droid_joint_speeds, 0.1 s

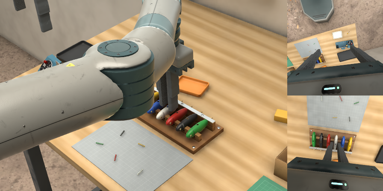R joints 82 4 -94 51 -94 81 -139, 750 -15 55, 0 0 -100, -12 99 0, 19. L joints 98 45 -85 111 -81 98 -113, 559 228 269, 0 0 -100, 0 100 0, 128. Torso joints 713. Camera 224 -736 770, 42 67 -61, 81 -59 -8

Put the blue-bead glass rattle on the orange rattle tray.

[0.00, -0.02, 0.00, -0.03, 0.00, 0.01, -0.01, 0.89, 0.00, 0.00, 0.00, 0.00, 0.00, 0.00, 0.00, 0.00, 0.000]
